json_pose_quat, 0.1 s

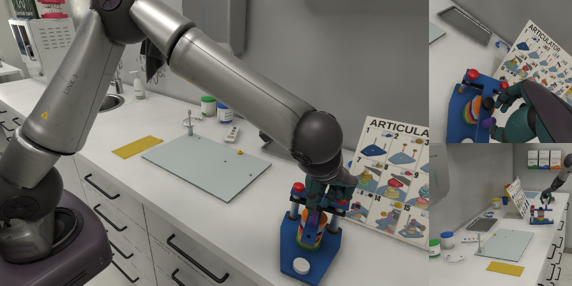R 460 -387 170, 0 0 -100, 99 -15 0, 28, tips 15 25 124, 24 68 126, 7 69 125, -10 40 66, -21 39 59. Base. Camera -4 -484 549, 68 56 -48, 63 -77 -1
{"arm": {"position": [0.460, -0.387, 0.170], "rotation": [0.000, 0.759, 0.652, 0.001], "gripper": 0.028, "thumb": [0.015, 0.025, 0.124], "index": [0.024, 0.068, 0.126], "middle": [0.007, 0.069, 0.125], "ring": [-0.010, 0.040, 0.066], "little": [-0.021, 0.039, 0.059]}, "base": [0.000, 0.000, 0.000]}

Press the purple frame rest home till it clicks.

{"arm": {"position": [0.454, -0.387, 0.167], "rotation": [0.000, 0.758, 0.652, 0.001], "middle": [0.007, 0.068, 0.125], "little": [-0.020, 0.038, 0.059]}}
